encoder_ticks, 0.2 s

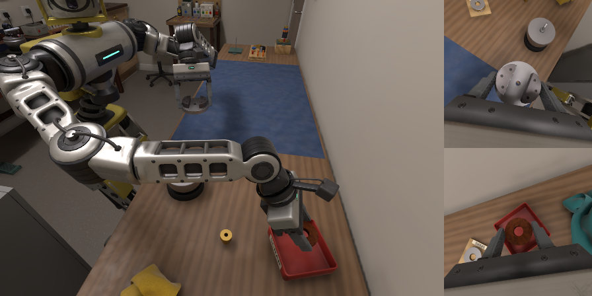R joints 81 30 -75 47 -114 59 19, 715 -294 88, 56 0 -83, -1 -100 0, 55. L joints 64 31 -53 129 -107 93 23, 362 19 159, 23 -46 -86, -89 -45 0, 86. Torso joints 341. Base. Camera 602 -555 502, -19 73 -65, 97 26 1
2964,2386,1199,2581,756,2724,2261,55,2774,2399,1449,3518,826,3108,2304,86,341,0,0,2048

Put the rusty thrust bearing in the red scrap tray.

2956,2371,1196,2551,748,2705,2261,45,2775,2400,1453,3521,828,3108,2306,76,342,0,0,2048
